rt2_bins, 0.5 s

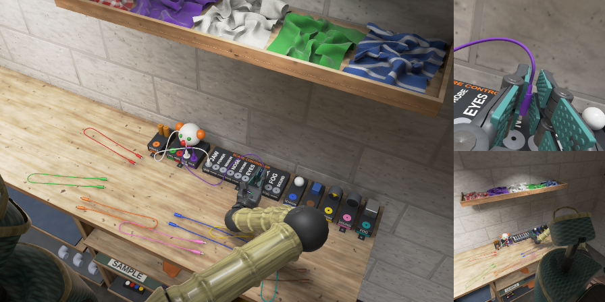R 899 -330 950, 99 -11 1, -11 -99 -1, 12. Camera -116 -545 2249, 63 22 -75, 33 -94 0

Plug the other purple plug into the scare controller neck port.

0 126 130 121 128 126 128 255
